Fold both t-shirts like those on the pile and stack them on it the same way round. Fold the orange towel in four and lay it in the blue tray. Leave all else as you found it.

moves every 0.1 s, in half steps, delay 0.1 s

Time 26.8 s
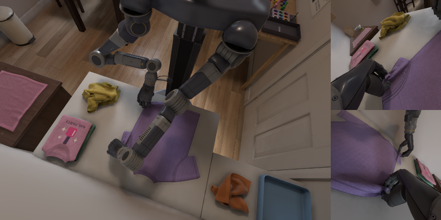C566 R490707352500600498464498407008t516539622i521562624m504563624r488561622l472563609e425667400 L458707286498600502582502442006t516460622i521440624m504439624r488441622l472439609e523651327

R501502499t500503499i500497499m500498500r500498500l500498500 Li500502500l500501500
Ri500497499m500498500r500498500l500498500 L504500499t500498500i500503500m500502500r500501500l500501500
Rr500498500 L506500497t500497499l500501500
R500500500 Li500504499m500502499r500502500l500501500
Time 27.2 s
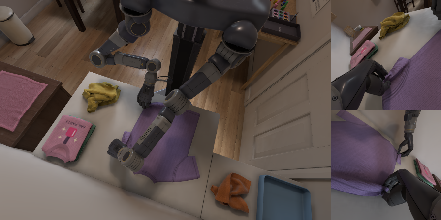C566 R490707352500600498464498407004t516541621i521560624m504561624r488559622l472561609e425667400 L458707285498600502582502442004t516460622i521440625m504440625r488442622l472441609e524651327

L506502500t500496499m500502499l500502500
Ri499498500m500499500 Li500504499
Lm500502500
Rt500502500l500499500
Ri500498500 Li500504499r500501500
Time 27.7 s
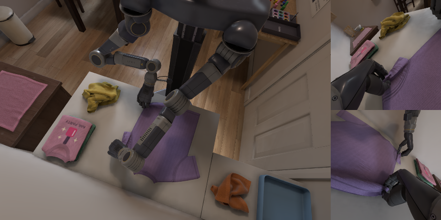C566 R489707352500600498464498407003t516541622i521559624m504560624r488558622l472560609e425667401 L458707285498600501582502442003t516459622i521441625m504441625r488444622l472443609e524651327

Ri500497500m500499500r500499500 Lt500496499i500505499
Rt500503499i500497499l500499500 Lm500502499l500501500
Ri500497499m500498500r500498500 Lr500501500
Rt500504499i500497499l501499500 Lt500495498m500503499
hold
Rl500499500
Ri500496499
Rm500499500
Rl500499500e499496490
Rt500504499r500499500e490484463
